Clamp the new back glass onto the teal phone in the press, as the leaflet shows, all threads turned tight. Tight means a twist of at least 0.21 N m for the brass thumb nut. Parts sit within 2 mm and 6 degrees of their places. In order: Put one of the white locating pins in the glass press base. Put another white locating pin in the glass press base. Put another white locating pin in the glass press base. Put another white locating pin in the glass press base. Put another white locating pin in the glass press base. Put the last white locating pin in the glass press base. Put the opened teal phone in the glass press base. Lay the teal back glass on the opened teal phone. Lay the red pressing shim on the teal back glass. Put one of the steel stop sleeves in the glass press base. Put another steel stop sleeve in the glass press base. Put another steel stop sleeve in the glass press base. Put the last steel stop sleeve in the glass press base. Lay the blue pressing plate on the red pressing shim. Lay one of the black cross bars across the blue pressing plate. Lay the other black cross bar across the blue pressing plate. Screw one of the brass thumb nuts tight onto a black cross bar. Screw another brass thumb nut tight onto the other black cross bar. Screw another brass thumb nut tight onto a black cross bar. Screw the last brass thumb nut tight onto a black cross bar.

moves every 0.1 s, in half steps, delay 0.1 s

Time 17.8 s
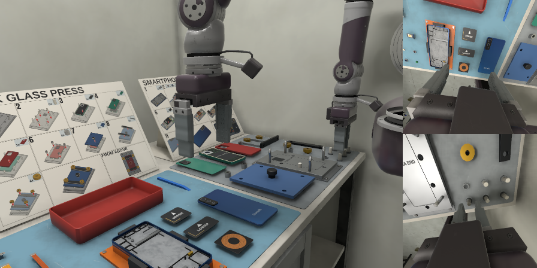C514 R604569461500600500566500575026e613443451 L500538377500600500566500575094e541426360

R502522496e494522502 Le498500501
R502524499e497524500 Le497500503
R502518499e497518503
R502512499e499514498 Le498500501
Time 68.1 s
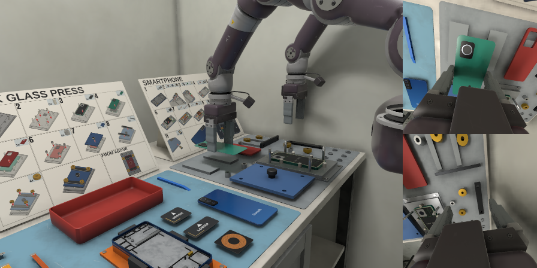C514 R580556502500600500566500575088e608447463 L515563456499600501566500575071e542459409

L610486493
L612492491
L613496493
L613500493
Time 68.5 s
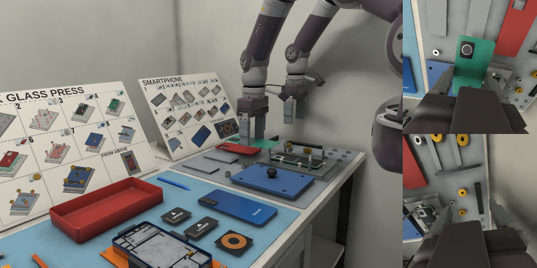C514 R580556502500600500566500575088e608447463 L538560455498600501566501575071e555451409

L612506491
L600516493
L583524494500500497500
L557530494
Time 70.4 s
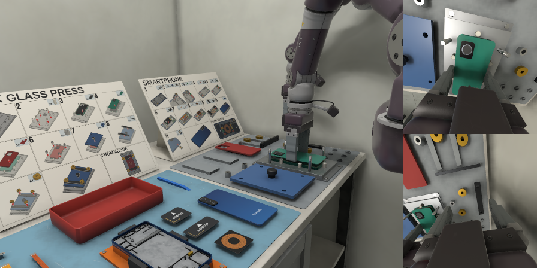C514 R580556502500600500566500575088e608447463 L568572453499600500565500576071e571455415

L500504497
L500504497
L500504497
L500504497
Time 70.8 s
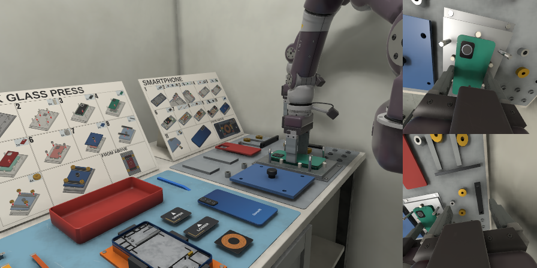C514 R580556502500600500566500575088e608447463 L568573453499600500565500576071e571456416

hold
hold
L500500497500500500517
hold
hold
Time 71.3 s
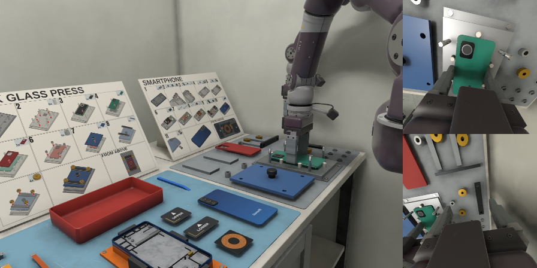C514 R580556502500600500566500575088e608447463 L568574454499600500565501576076e571457416

hold
L496488493
L490470485
R488498494 L478456469
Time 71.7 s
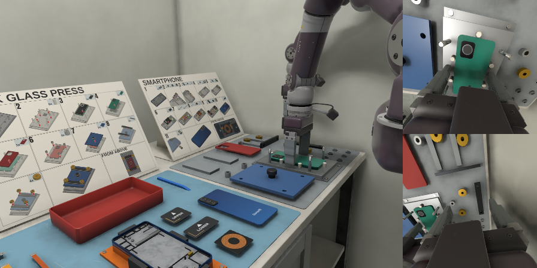C514 R580556502500600500566500575088e608447463 L568573453499600500565500576088e571456415

R467500491 L460452450
R439502485 L443452433
R412506481 L435456424
R397510481 L433460421
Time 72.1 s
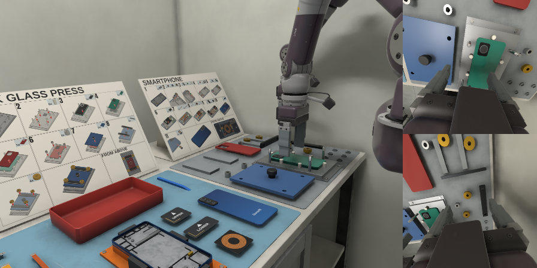C514 R573556501500600500566500575088e604449462 L560563444500600501566500576088e566446408

R393514479 L433464421
R393518479 L433464421
R393522479500500503500 L433466418
R401528480 L433468418
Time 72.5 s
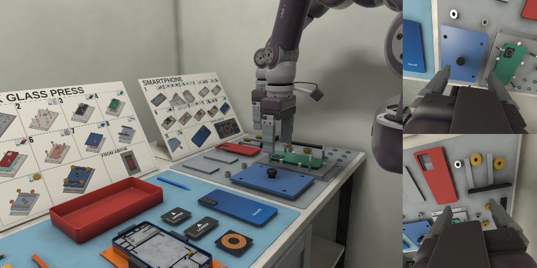C514 R550559497501600500566499575088e591458461 L545555428500600501566499576088e558436395

R416532483 L432470416
R436534488 L432472416
R458534493 L433472418
R479528496 L431472419
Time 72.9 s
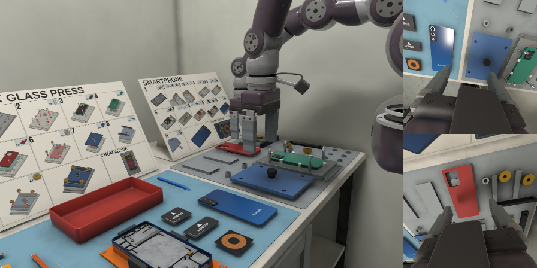C514 R532566493501600500566499575088e580472460 L531549411500600501566499576088e551430382

R490518498 L431472419
R499512498 L433474418
R502506499 L433474418
L436476425
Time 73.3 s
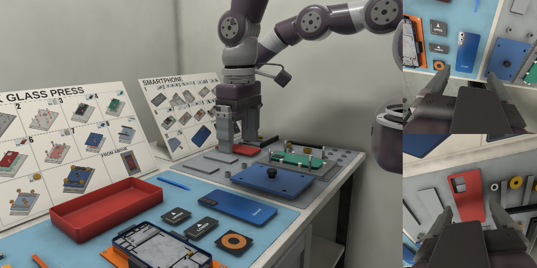C514 R529571493500600500566500575088e578477460 L516543394501600502566498575088e546427370

L445480436
L458484449
L468488461
L479492474
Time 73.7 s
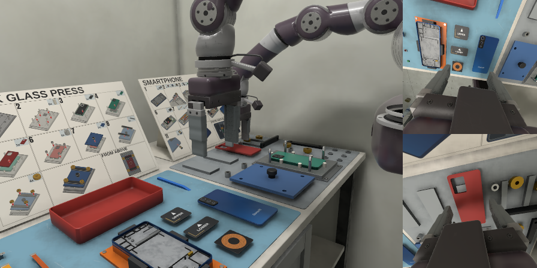C514 R529572493500600500566500575088e578477460 L504539380501600501566498576088e543426362

L488494482
L494496489
L498498494498500501500
hold
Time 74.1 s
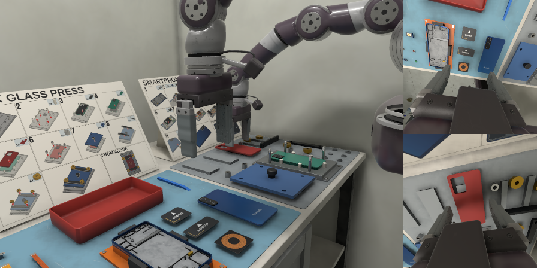C514 R529572493500600500566500575088e578477460 L501538376500600501565499576088e542426360

hold
hold
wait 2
R503498500 L504498502
hold
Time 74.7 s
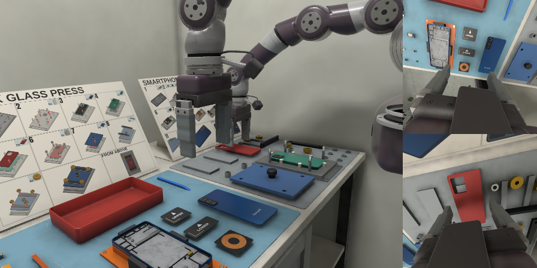C514 R529572493500600500566500575088e578477460 L500538376500600500565500576088e542426360

hold
R503498500
hold
R503500500
R502506499
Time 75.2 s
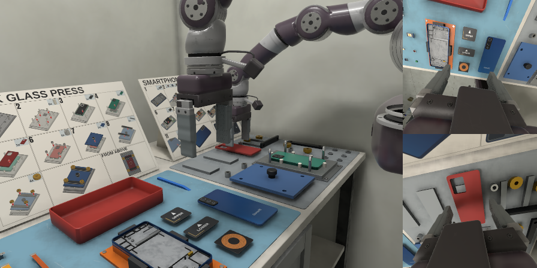C514 R529572493500600500566500575088e578477460 L501538376500600500565500576088e542426360

R500512497
R502518496
R503520497
R502516499
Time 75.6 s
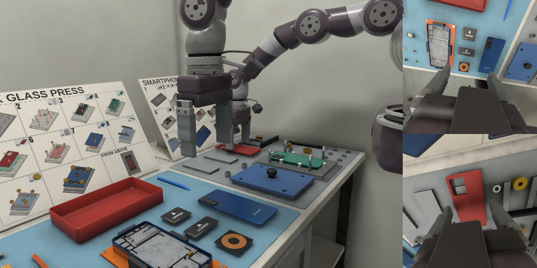C514 R529575493500600500566500575088e578479460 L501538376500600500565500576088e542426360

R500510500
hold
hold
hold
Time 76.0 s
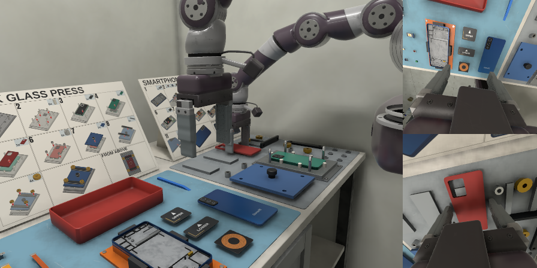C514 R528577493500600500566500575088e577482460 L501538376500600500565500576088e542426360

R504498499
hold
R503498500500500500479
hold
hold
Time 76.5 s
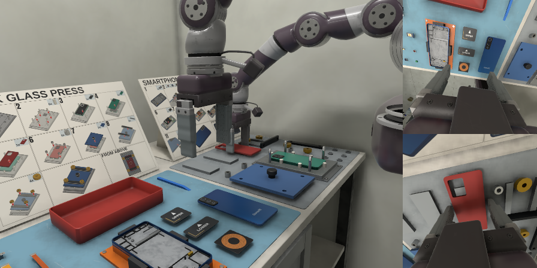C514 R529577493500600500566500575072e577481460 L501538376500600500565500576088e542426360

hold
R502496499500500500495
R502484499
R505468496
R517452483
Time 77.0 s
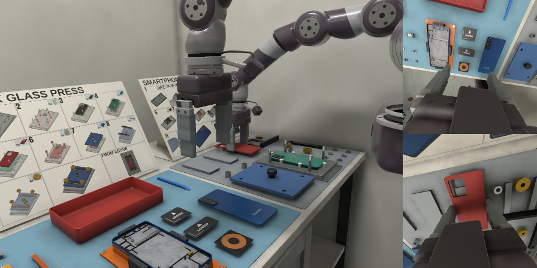C514 R529575493500600500566500575071e577481460 L501538376500600500565500576088e542426360

R532444469
R550446451
R565454437
R573466428
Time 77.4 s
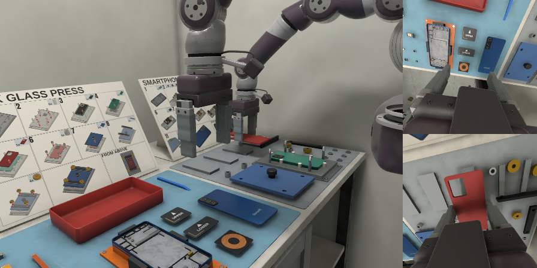C514 R536565485499600501566500575071e582466456 L501538376500600500565500576088e542426360

R576478425
R576488425
R577496424
R576504425
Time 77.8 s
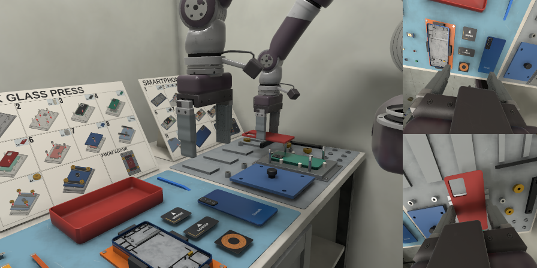C514 R552561470499600501566500575071e590451447 L501538376500600500565500576088e542426360

R571510429
R560518441
R547524454
R528528474
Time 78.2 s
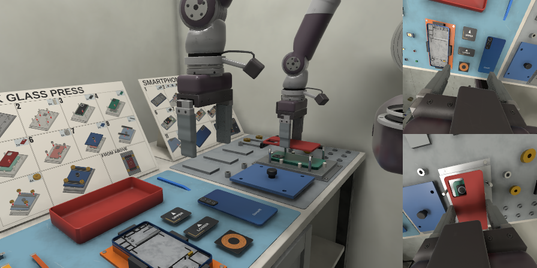C514 R565564456500600501566500575071e596445441 L501538376500600500565500576088e542426360

R511528491
R504524499
R503514497
R502506499501500502500
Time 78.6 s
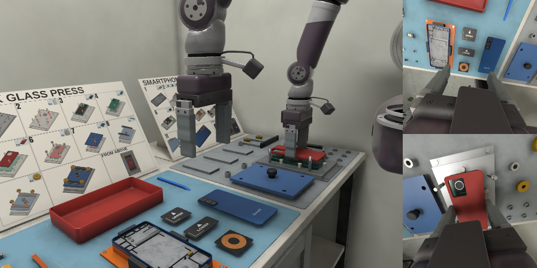C514 R568569454500600500566500575071e594448441 L501538376500600500565500576088e541426360

hold
hold
hold
hold
hold
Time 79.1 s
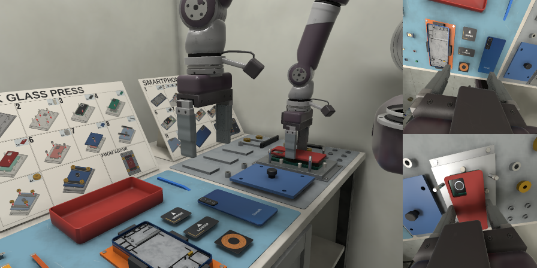C514 R567570454500600500566500575071e594449441 L501538376500600500565500576088e542426360

hold
R504502499
R506506501
R504508502
R503506500
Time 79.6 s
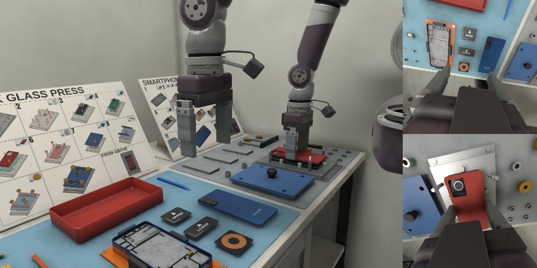C514 R568571454500600500566500575071e593449441 L501538376500600500565500576088e542426360

R503504500
R503504500
R502504499
R502504499
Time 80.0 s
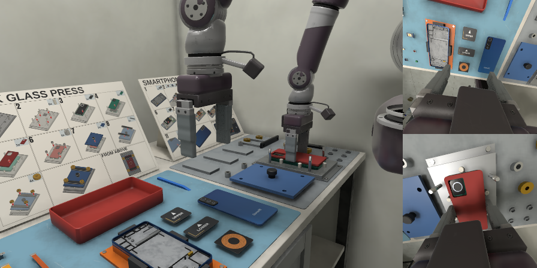C514 R568573454500600500566500575071e593450442 L501538376500600500565500576088e542426360

hold
hold
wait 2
R503500500500500500517
hold
